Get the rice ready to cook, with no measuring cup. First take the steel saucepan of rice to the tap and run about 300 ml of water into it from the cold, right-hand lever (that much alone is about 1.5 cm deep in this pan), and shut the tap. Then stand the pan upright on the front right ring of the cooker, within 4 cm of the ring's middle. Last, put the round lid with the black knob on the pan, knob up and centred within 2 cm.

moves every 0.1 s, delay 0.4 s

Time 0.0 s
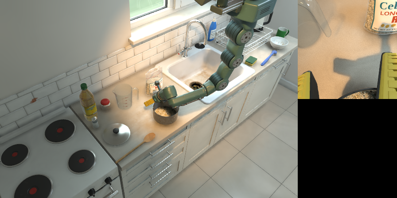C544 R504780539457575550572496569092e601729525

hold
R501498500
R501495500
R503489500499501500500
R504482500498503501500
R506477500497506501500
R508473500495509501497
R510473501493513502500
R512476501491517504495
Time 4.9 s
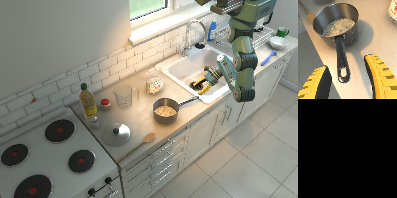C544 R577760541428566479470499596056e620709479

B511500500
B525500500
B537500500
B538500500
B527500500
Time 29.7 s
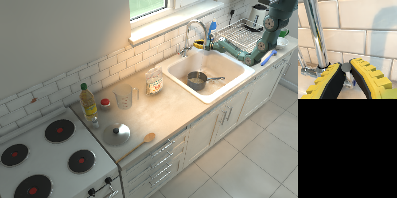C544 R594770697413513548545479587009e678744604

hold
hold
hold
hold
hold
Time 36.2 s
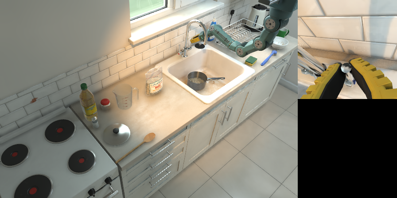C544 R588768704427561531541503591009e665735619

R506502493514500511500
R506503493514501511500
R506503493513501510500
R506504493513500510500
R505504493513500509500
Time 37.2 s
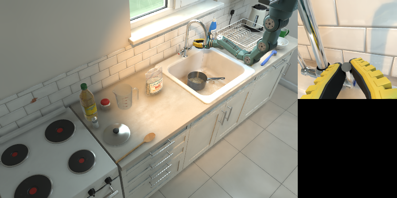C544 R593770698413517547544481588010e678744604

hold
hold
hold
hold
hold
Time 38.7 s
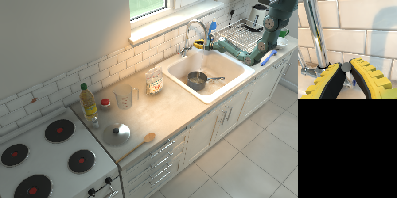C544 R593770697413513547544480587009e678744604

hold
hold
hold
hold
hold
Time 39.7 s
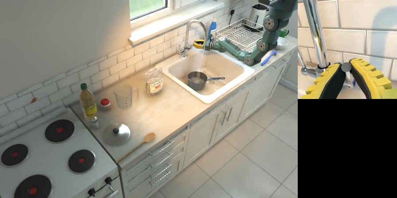C544 R593770697413513547544480587009e678744604

R498500503498500497500
R496499505494500494500
R493497508491501491500
R492497509489501489500
R491497510488501489500
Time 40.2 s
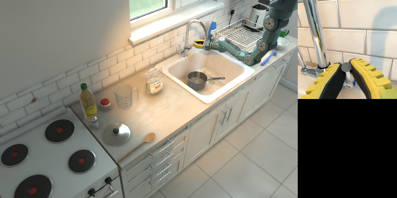C544 R593770697413516547544480588009e678744604

R491498511488500489500
R491499511488500489500
R492499511488500489500
R493500509490501491500
R494500508493501493500
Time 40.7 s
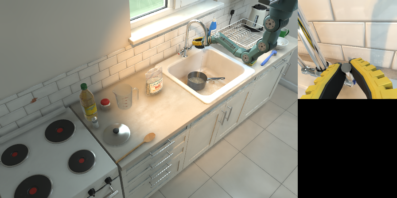C544 R590769701419542540541493591009e672740610

R496501505497500496500
hold
hold
hold
hold
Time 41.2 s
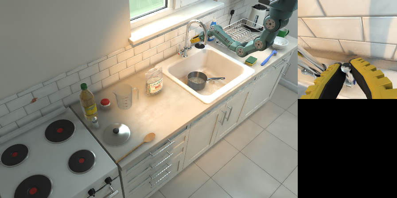C544 R588768704427561531541503591009e665735619

hold
R499499501500500500500
hold
hold
hold
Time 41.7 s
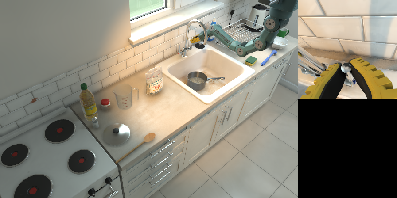C544 R588768704427561531541503591009e665735619

R500500500500500500500
hold
hold
hold
hold
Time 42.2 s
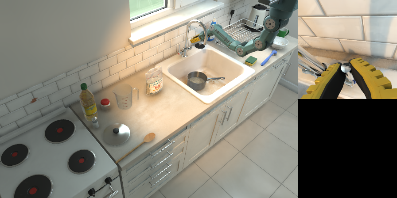C544 R588768704427561530540504591008e665735619

R499500500501500500529
hold
hold
hold
hold
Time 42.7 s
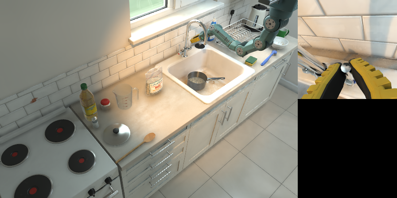C544 R588768704427561529540504591013e665734619

hold
R502498500
R505496500501501500500
R512491496502501500500
R521486490
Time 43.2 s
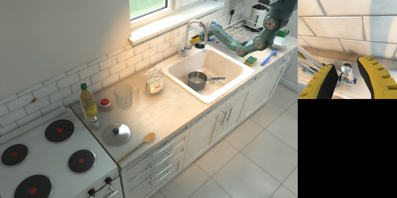C544 R588768704427561530540504591036e665735619

R529490481501498500500
R534500471500496501500
R536510464500495501504
R534516462501495501500
R533518462501494502503
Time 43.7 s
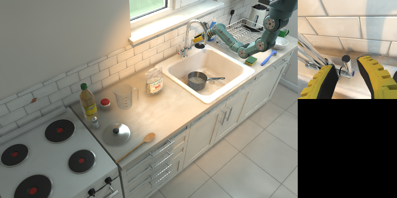C544 R597763700427560531540501592036e671737613

R533519461500494502500
R533519461500494501500
R533520461500494501500
R533520462501494501505
R533520462501494501500
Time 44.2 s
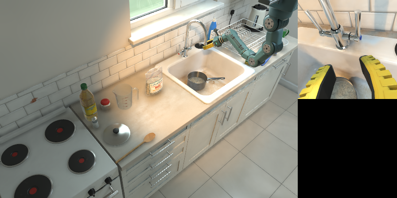C544 R615771680423558525532501595044e685742593

R530526465500494501500
R525534470500495501500
R518539479500497501505
R511540487500498501500
R505532496
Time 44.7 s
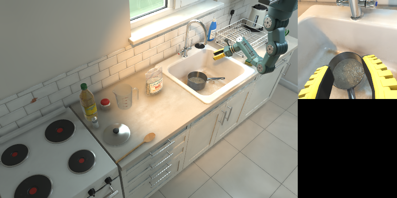C544 R633782659420557518522500598049e691741574

R502522498
R501513499
R500505500
hold
hold
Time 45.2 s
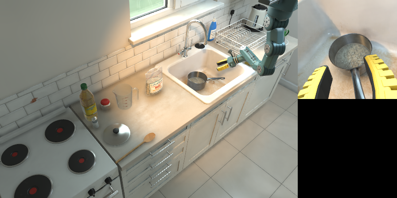C544 R639800653418555515518500598055e689742573

hold
hold
hold
hold
hold
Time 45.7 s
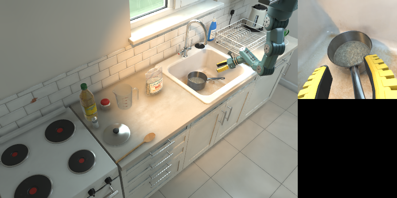C544 R639801653418556515518500598055e689742573

hold
hold
hold
hold
hold
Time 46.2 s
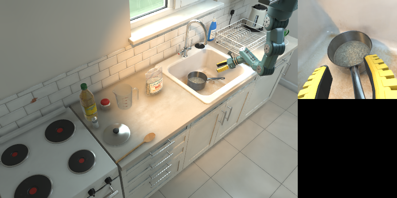C544 R639801653418556515518500598055e689742573

hold
hold
hold
hold
hold
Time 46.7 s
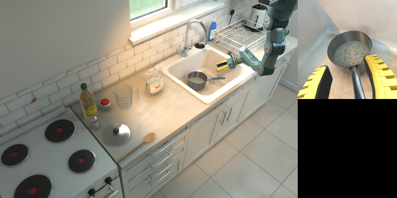C544 R639801653418556515518500598055e689742573

hold
hold
hold
hold
hold
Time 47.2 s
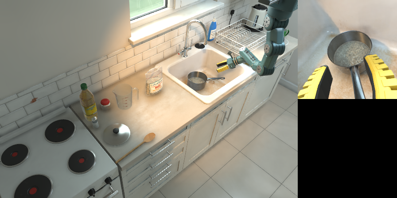C544 R639801653418556515518500598055e689742573

hold
hold
hold
hold
R499505501500500499500
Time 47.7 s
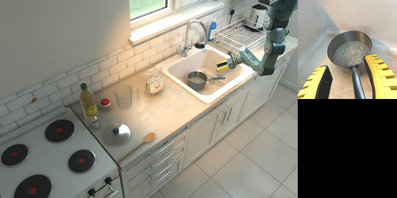C544 R639801653418556515518500598055e689742573

R497510501500500498495
R494519502499500497500
R492527502499499497490
R490531503500499496500
R489533502499500495495
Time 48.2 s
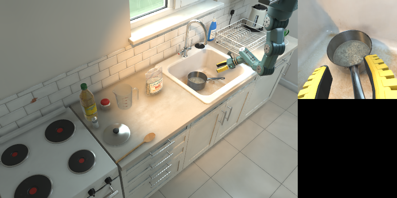C544 R638803653419556515518500598055e689742573

R489534502499500495500
R491532503500500496497
R493525502500500496500
R494518501499500497497
R495514501
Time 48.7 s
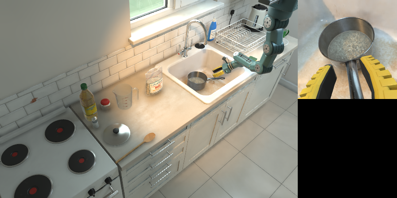C544 R633820655423563513517501599042e689745583

R496512501
R497509500
R498508501
hold
R499501500500500500497
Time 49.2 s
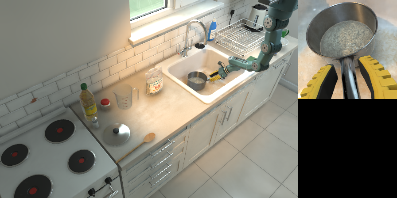C544 R629830655425565512517500599038e687746590

hold
R500500500500500500462
hold
hold
hold
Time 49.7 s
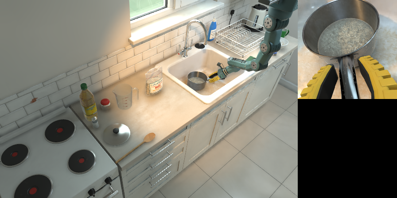C544 R629832655426566512517500599036e686746591

R499500501
hold
hold
hold
R499499501
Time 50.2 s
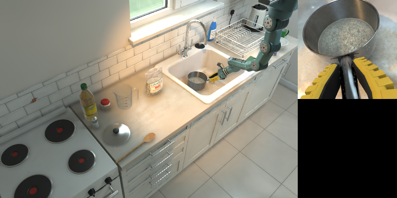C544 R629832655426566512517500599018e686746591

R499496501
R499489501501500501500
R499482501
R498476501501500504500
R497473502
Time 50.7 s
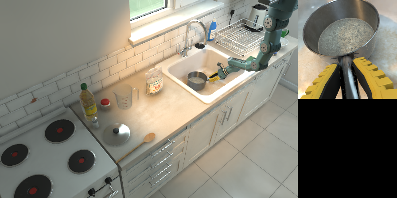C544 R629832655426566512517501599018e686746591

R498477503501500506500
R500482502501500505500
R499488500
hold
hold
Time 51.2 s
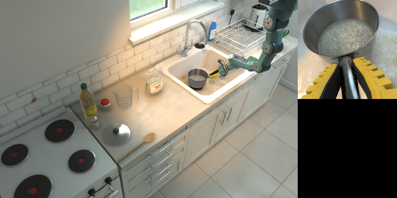C544 R629822655426566512517500599018e689745585

hold
R499497501501500505500
hold
R500497501501500505500
hold
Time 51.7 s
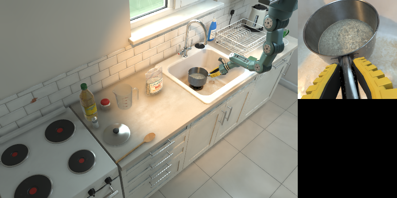C544 R629820655425565512517500599018e689745584

hold
hold
R499497499501500504500
hold
hold
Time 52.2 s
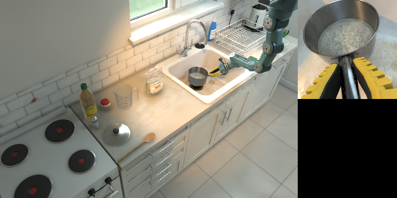C544 R629820656424564513517500599018e689745584

R499497501500500504500
hold
R500495501
R500492499501500504500
R500485499
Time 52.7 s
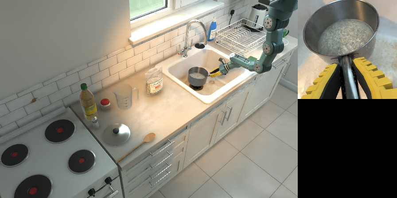C544 R629820655424563513517500599018e689745584

R500477499
R501468499
R501462498
R500458498
R500455498
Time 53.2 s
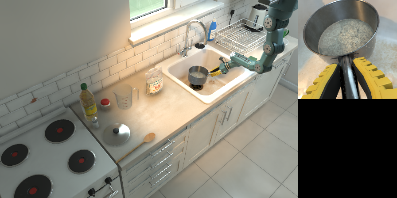C544 R629815655424563513517500599018e690744582

R501452497
R501452497
R500453497
R500454496
R498455491501498504500e504497494
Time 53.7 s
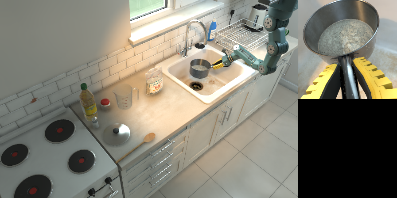C544 R630796654424563513517500599018e693742575

R495458485501496504500e506497494
R492464476501493504500e509495493
R488472468501491505500
R485482462501489504500
R483491459500488504500
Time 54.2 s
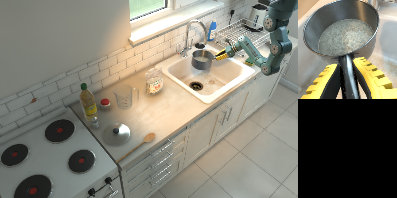C544 R631772650424564511515500599018e695738571

R483494459500487504500
R483495459500487504500
R483495459500488504500
R483496458500488504500
R484496458499487504500
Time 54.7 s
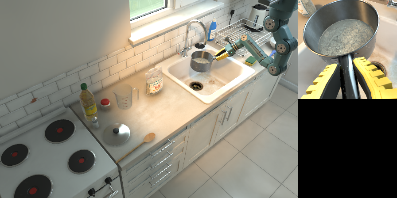C544 R623762629423563496494500600018e706734566

R484496460499487504500
R485496465499489505500
R488497471499491504500
R491497480498494504500
R494496488498497504500
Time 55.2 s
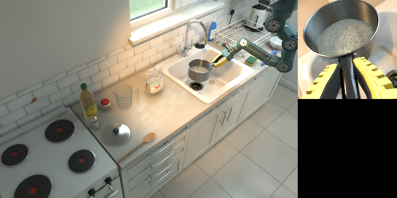C544 R616761609426564480473499596018e717732572

R496496494499499504500
hold
hold
R499497500498499504500
hold
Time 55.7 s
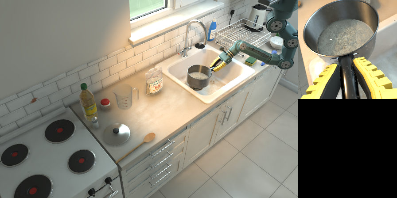C544 R611761597428564472462498592018e721732581

R499497499498500504500
R499497499498501503500
hold
hold
R499497500498499504500
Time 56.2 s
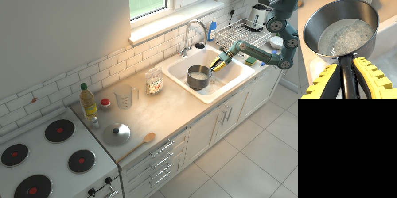C544 R611761597428563471461499592018e720732581

hold
hold
B501500500
R500497499 B505500500
B510500500
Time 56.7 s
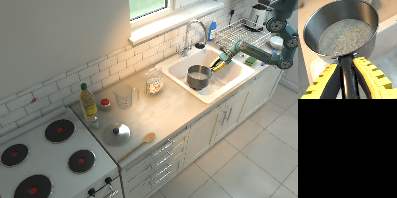C544 R611761597429563470461500592018e720732581

B516500500
B521500500
B525500500
B530500500
B535500500
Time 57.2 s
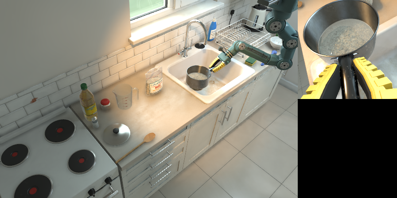C544 R608761595429563470461500592018e717732578

B539500500
B543500500
B547500500
B551500500
B555500500
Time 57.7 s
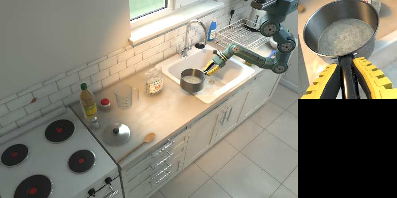C544 R597761585429563470461500592018e707732570

B559501500
B562501500
B564500500
B566500500
R499497499 B569500500
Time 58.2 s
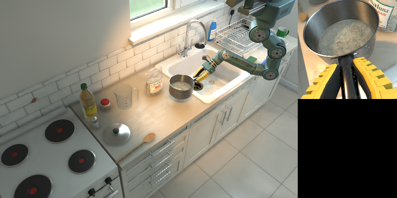C544 R576761568429563470461500592018e687732553

B571500500
B572500500
B573500500
B574501500
B575501500
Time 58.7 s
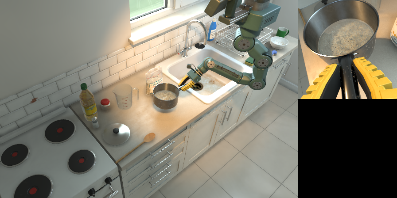C544 R545761542429563470461500592018e654732526

B575500500
B575500500
B574500500
B573500500
B572500500
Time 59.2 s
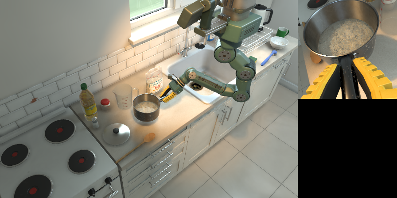C544 R517761519429563470461500592018e629732505

B571500500
B569501500
B566501501
B563500501
B561500500
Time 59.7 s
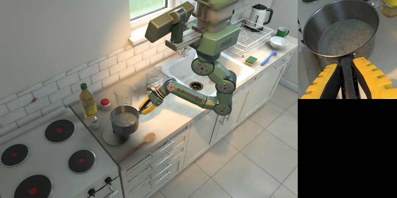C544 R486761493429563470461500592018e598732479

B558500499
B554500500
B551500500
B547500500
B543500500
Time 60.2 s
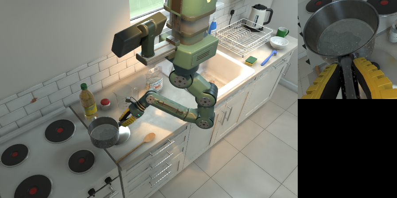C544 R459761471429563470461500592018e571732457

B538500500
B534500500
B530500500
B525500500
B520500500
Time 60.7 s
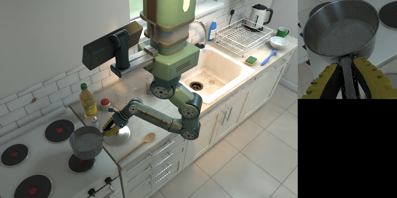C544 R439761454429563470461500592018e550732439

B514500500
B509500500
B505500500
hold
hold
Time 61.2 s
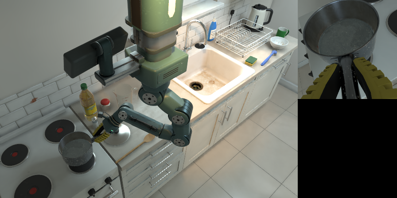C544 R429761445429563470461500592018e538732430

R500498501
R500498500
hold
R500498498
R502500498499502503500
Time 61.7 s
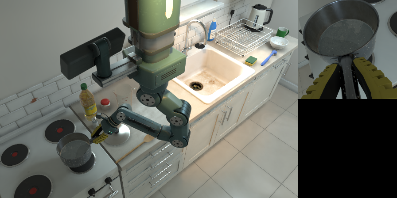C544 R427761444429563470461500592018e536732428

R504505497499504503500
R506511495498506503500
R507514493498506503500
R506513494499505502500
R504513495499503502500
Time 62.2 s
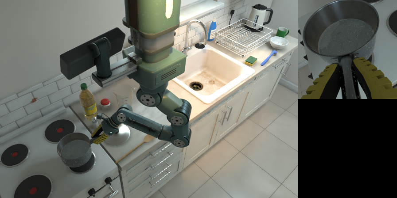C544 R428762444428563472464499593018e537732428

R501513496
R500511497498500504500
R500507499
R499502500
R499500499e503504506
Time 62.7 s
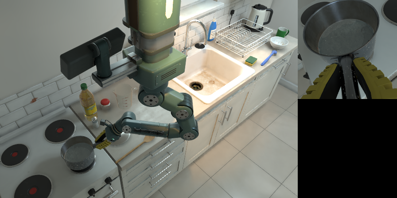C544 R431771442426564480473500596018e547728435

Re503503506
Re503503506
Re503503506
Re503503506
Re503503506
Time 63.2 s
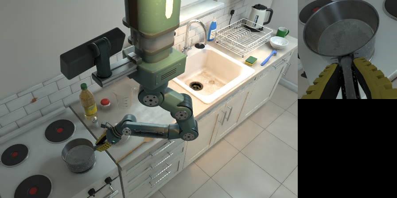C544 R431775442426564479473500596018e547728435

Re503503506
R499500499
R499503498
R500504498
R500502499500500503500
